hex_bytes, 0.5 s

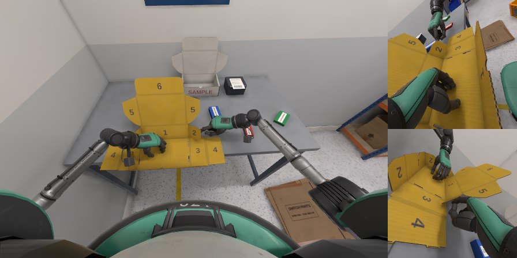R 85 542 376, -33 94 7, -92 -34 19, 0, tips 33 78 95, 28 110 122, 5 40 64, -10 38 59, -22 38 55. L -173 550 277, 0 100 -1, -85 -1 -53, 31, tips 15 -24 125, 21 -70 126, 4 -70 126, -12 -71 121, -28 -73 109. Base. Head 0 52. Camera 1417, 0 80 60, 100 0 0

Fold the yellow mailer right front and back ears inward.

A10AA28647FE7439EDFFF8008008008008008008008008008008008008008008008008008008008008009E47FE7FF7F28008008007EE7FD7F2800800800800800800800800800800800
